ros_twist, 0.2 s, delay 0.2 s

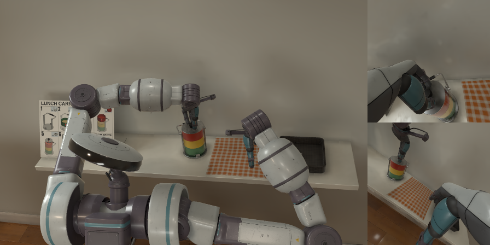R 471 -456 218, 0 0 -100, 100 0 0, 119, tips 21 -14 152, 30 130 154, 6 130 155. L 740 -172 174, 0 -1 -100, -89 -45 1, 36, tips 22 -31 153, 30 -87 154, 6 -88 154. Base. Camera -809 -496 1270, 80 19 -57, 15 -98 -12

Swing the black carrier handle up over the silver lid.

right_twist: {linear: {x: 0.000, y: 0.000, z: 0.000}, angular: {x: 0.00, y: 0.00, z: 0.00}}
right_gripper: {position: 0.119}
right_thumb: {thumb_x: 0.000, thumb_y: 0.000, thumb_z: 0.000}
right_index: {index_x: 0.000, index_y: 0.000, index_z: 0.000}
right_middle: {middle_x: 0.000, middle_y: 0.000, middle_z: 0.000}
left_twist: {linear: {x: 0.000, y: 0.000, z: 0.035}, angular: {x: 0.00, y: 0.00, z: 0.00}}
left_gripper: {position: 0.040}
left_thumb: {thumb_x: -0.001, thumb_y: 0.006, thumb_z: 0.005}
left_index: {index_x: 0.000, index_y: -0.007, index_z: 0.000}
left_middle: {middle_x: -0.001, middle_y: -0.006, middle_z: 0.002}
cmd_vel: {linear: {x: 0.000, y: 0.000}, angular: {z: 0.00}}
